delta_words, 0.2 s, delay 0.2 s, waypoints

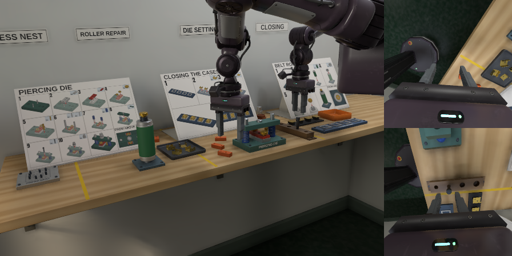R 419 290 1208, 0 100 0, -44 0 90, 34. L 102 280 890, 0 100 0, -77 0 63, 59. Base. Camera 399, -1 28 96, 100 5 0

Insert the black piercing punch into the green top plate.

R left 2 down 16 away 3 cw 1 L right 0 B500500500
